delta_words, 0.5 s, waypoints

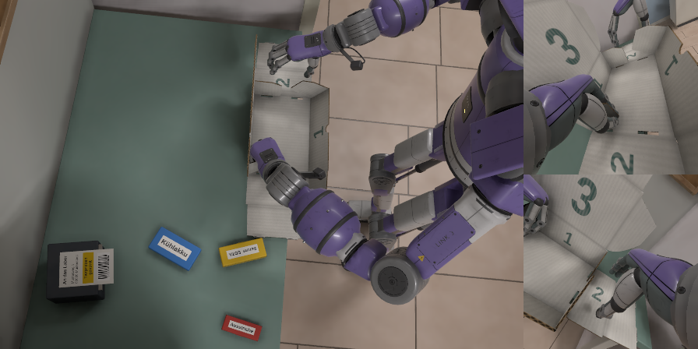R 149 1300 754, -23 97 -4, -97 -23 -1, 77, tips 15 2 125, 21 94 126, 4 95 126, -12 97 122. L 96 1336 521, 3 99 12, 42 10 -90, 0, tips 15 -33 123, 21 -46 124, 4 -47 125, -13 -48 122. Base. Camera 1354, 5 94 34, 100 -6 0

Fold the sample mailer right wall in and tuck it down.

R right 45 down 23 away 72 ccw 7 tipleft 26 open 6t500496499i500502500m500502500r500500500 L right 4 down 16 near 3 tipright 1t501495499i500504499m500503499r501502499 B500500500
